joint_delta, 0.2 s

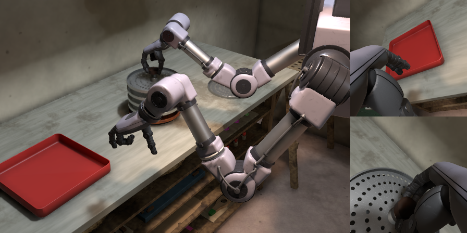R joints 45 -15 82 -20 -91 9, 664 -180 199, 0 0 -100, 99 -15 0, 34, tips 15 22 124, 23 71 125, 5 71 125, -11 40 59, -27 38 53. L joints 25 13 123 13 -110 7, 511 315 201, 0 0 -100, -100 0 0, 96, tips 15 12 123, 26 -105 124, 5 -106 125, -11 -40 66, -27 -38 60. Torso joints 459. Base. Camera 78 1135 866, 30 -80 -52, -94 -35 -1

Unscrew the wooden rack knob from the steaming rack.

R514572522745457264485t501527492i499486496m500486495r500501498l500500499 L501498500498500499500t500500500r500500500l500500500
